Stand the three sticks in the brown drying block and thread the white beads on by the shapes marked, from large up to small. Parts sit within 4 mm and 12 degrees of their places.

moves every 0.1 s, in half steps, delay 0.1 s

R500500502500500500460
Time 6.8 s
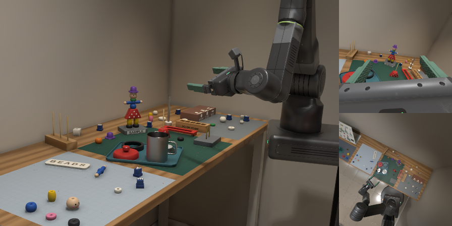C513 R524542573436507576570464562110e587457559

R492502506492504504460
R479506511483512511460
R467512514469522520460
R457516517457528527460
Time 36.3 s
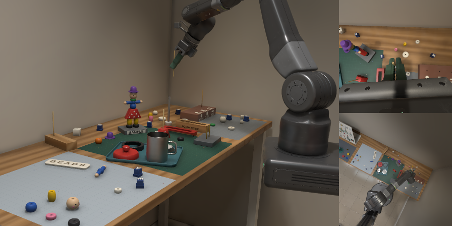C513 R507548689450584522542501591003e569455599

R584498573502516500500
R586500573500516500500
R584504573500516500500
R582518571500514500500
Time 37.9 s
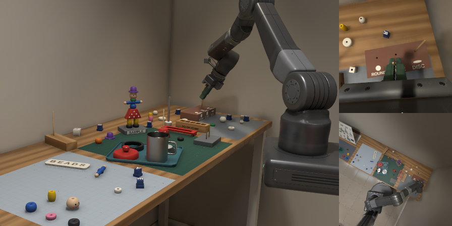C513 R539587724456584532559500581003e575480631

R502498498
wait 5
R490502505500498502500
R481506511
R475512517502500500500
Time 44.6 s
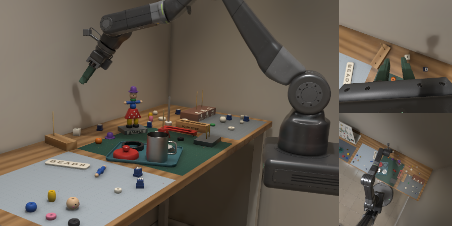C513 R419556614444583505508500600025e529469572

R431550442
R448572463500496502500
R467580482
R484564495
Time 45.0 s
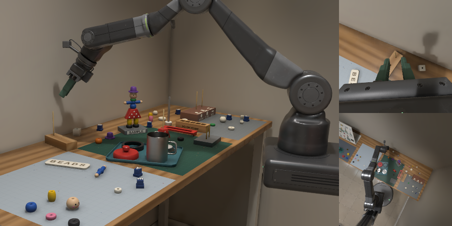C513 R405571603444583502504500600025e515483568

R492538498
R498516500
R502504500
hold
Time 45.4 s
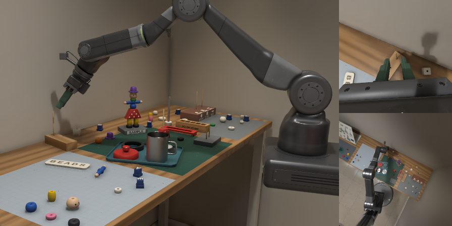C513 R403576603444583502504500600025e513486568

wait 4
R502498502
hold
hold
hold
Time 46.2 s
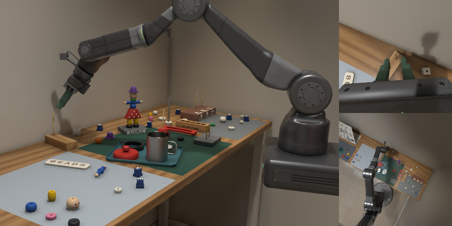C513 R404576603444583502504500600025e513486569

R496510498
R488528499
R478552501
R470566502500500500491
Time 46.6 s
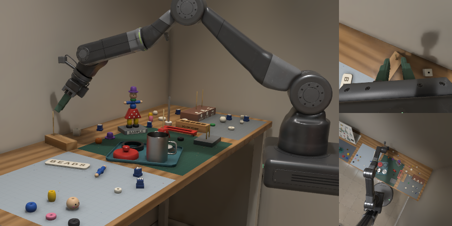C513 R402581603444583502504500600025e512489569

R472574502
R480568501
R490548501
R498530500
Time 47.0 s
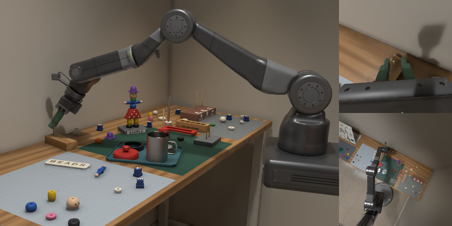C513 R396596604444583502504500600021e505502570

R500512500
R502504500
hold
hold
hold
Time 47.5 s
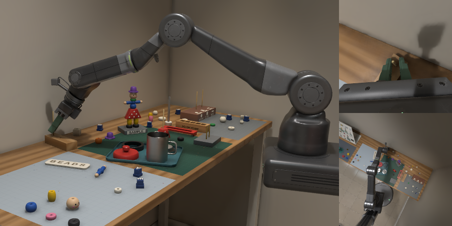C513 R396599604444583502504500600016e504505570

hold
R502498500500500500484
hold
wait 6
R502484498
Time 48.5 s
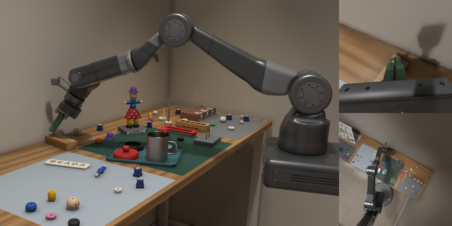C513 R396599604444583502504500600003e504505570

R502468498
R502452500
R502444500
R502424500
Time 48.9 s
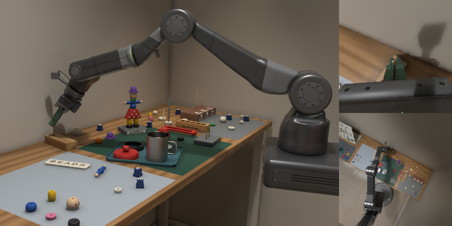C513 R396590604444583502504500600003e506500569

R504404500500498500500
R510390505
R519390513
R531396522
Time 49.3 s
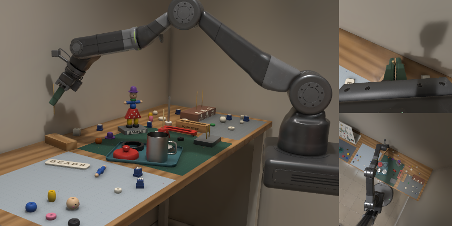C513 R398569605444583502503500600003e512489569

R544406532
R561420543500502500500
R575436552500504500500
R584456559500506500500
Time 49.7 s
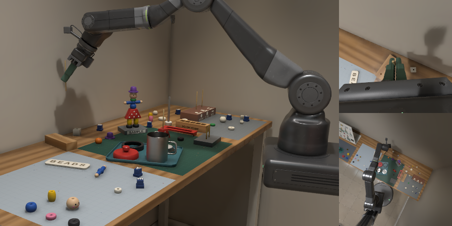C513 R408553612444583502504500600003e519479571

R588472565500508500500
R590488565500508500500
R592494565500508500500
R592498567500508498500
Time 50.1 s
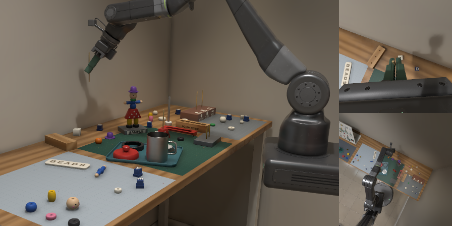C513 R426548626444582505509500600003e532467576

R590498567500510498500
R592500565500510500500
R592498565500510500500
R592498565500510500500
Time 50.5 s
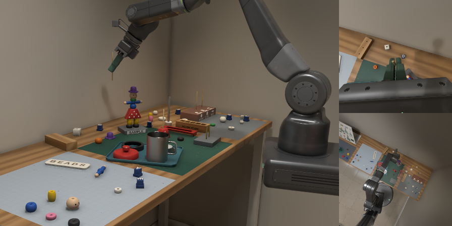C513 R448548643444582510517500598003e545459582

R590498565500510498500
R592498565500510498500
R592498565500512500500
R592498567502512500500
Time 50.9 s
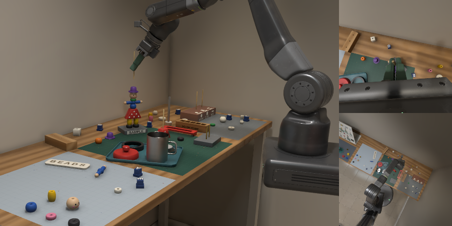C513 R465548655445583513524501597003e552456586

R592498565502512500500
R592500565500512500500
R592498565500512500500
R592498565500512498500
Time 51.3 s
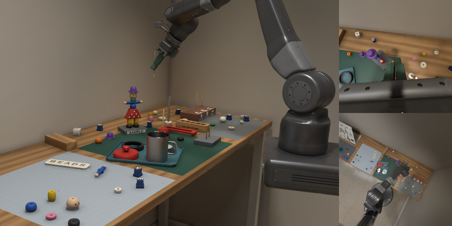C513 R487548672446582519534500594003e562454592

R592498565500512498500
R592498565500514500500
R592498565500514500500
R592500565502514500500
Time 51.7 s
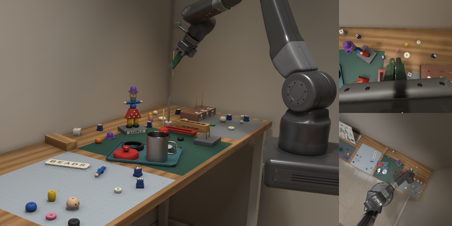C513 R504548685448583523541501591003e568454596

R592504565502514500500
R588516565500512500500
R582532563500512500500
R569556558500510498500
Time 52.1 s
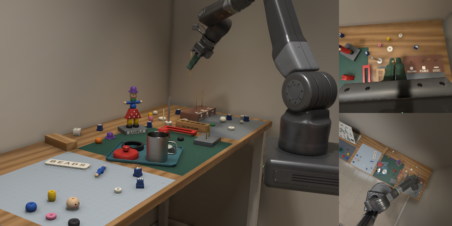C513 R525552701451583528551501586003e575457606

R555574549502508498500
R534594536502504500500
R517602525
R503600514500498500500
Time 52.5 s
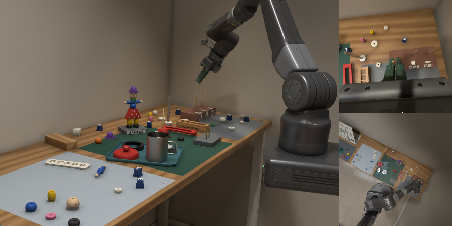C513 R533571710452583530553500584003e575466618

R494588506
R494564502500498500500
R496540500
R500518498
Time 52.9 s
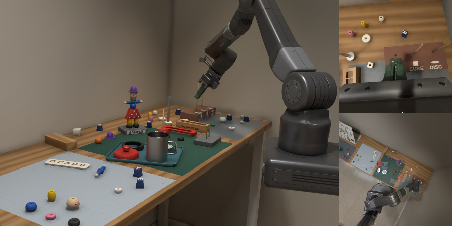C513 R532585712452583529552500585003e573473625

hold
hold
hold
hold
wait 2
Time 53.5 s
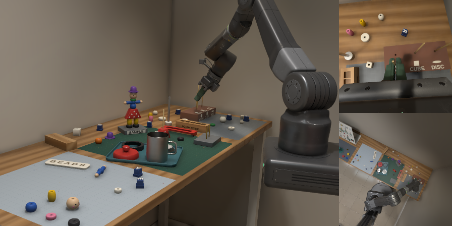C513 R532587711452583529552500585003e572475626

R500496496
hold
hold
hold
R490502505
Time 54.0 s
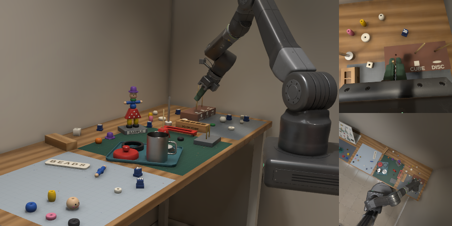C513 R532587711452583529552500585003e572475626

R479508511
R471512516502500500500
R471514516
R479512511502500502500
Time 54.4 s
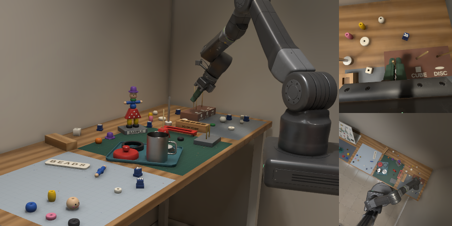C513 R526589714452583530552500585003e569479628

R484510507
R492508504
R498508500
R502512498
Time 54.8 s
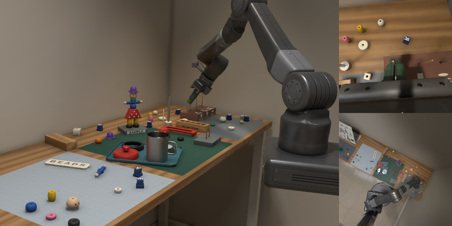C513 R524592716451582530552500585003e568481629

R502514498
R502516498
R500518498
R500518498
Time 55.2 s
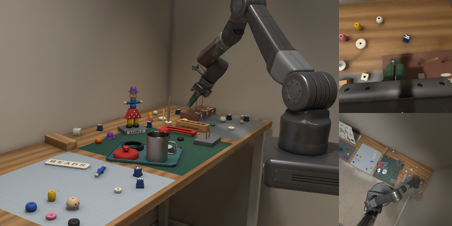C513 R524595716452582530552500585003e567483630

R500514498
R500508496
hold
hold
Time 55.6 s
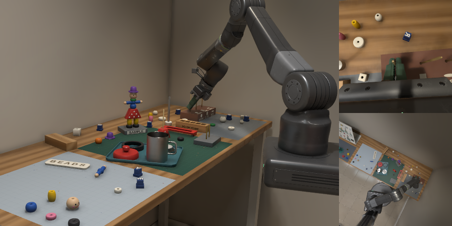C513 R524598716452582530552500585003e567485632

R500498498500500500519
hold
hold
hold
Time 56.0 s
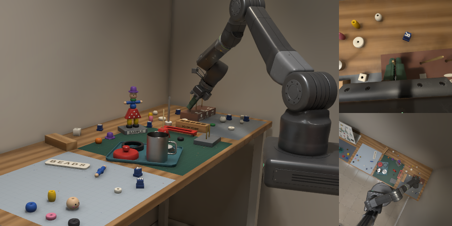C513 R524598716452582530552499585003e567485632

hold
hold
hold
hold
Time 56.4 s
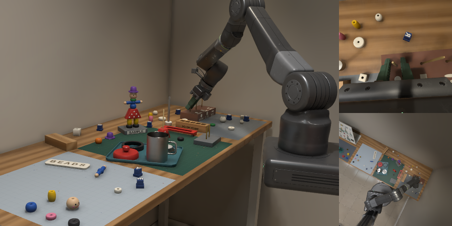C513 R524598716452582530552500585022e567485632

R504480496
R504460496
R506428496
R506404494500500500520
R506390492
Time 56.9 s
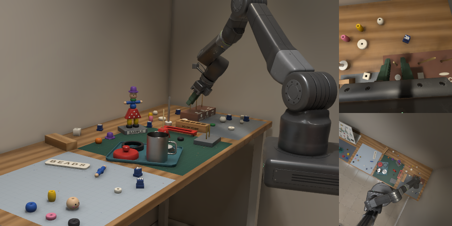C513 R525587715452582530552500585022e569477626

R499390488
R483394477500498500500
R466404462500496500500
R445428447500492500500
